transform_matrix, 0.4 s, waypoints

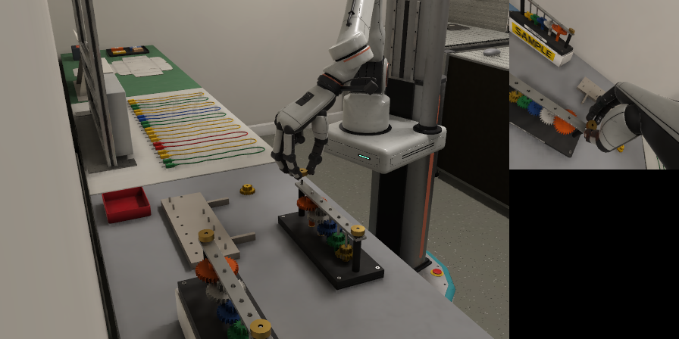R 571 238 946, 0 0 -100, 95 -30 0, 18, tips 22 47 176, 34 84 178, 9 87 178, -14 58 81, -31 59 73. Base. Camera 1369 1073 1452, -56 -72 -40, -78 63 -3
matrix: 0.300 0.954 -0.001 0.571 0.954 -0.300 0.004 0.238 0.004 -0.002 -1.000 0.946; gripper: 0.018; thumb: 0.022 0.047 0.176; index: 0.034 0.084 0.178; middle: 0.009 0.087 0.178; ring: -0.014 0.058 0.081; little: -0.031 0.059 0.073
base: 0.000 0.000 0.000

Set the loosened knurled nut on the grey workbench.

matrix: 0.300 0.954 -0.002 0.571 0.954 -0.300 0.003 0.231 0.003 -0.003 -1.000 0.953; gripper: 0.003; thumb: 0.022 0.058 0.174; index: 0.032 0.080 0.177; middle: 0.009 0.082 0.176; ring: -0.014 0.062 0.079; little: -0.030 0.059 0.073
